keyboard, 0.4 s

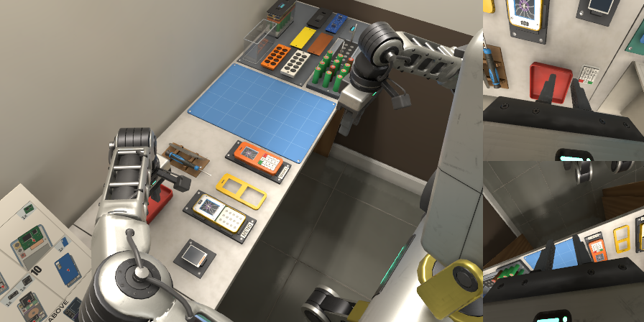R 262 586 563, 0 100 0, -66 0 -76, 35. L -181 688 409, -7 100 4, -52 0 -86, 30. Base. Camera 759, 2 79 61, 100 -3 0

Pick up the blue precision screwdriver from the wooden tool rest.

L> d54 w75 i3 e1 j5
